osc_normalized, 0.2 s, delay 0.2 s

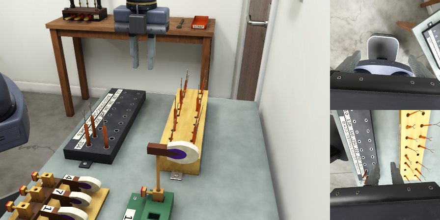R 377 -433 183, -1 1 -100, 65 -76 -1, 24. L 378 -5 286, 0 0 -100, 0 -100 0, 110. Camera 23 -953 417, 54 68 -50, 78 -63 0

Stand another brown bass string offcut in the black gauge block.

[0.245, -0.024, -0.136, 0.000, 0.000, 0.000, 0.56, 0.000, 0.000, 0.000, 0.000, 0.000, 0.000, -1.00]
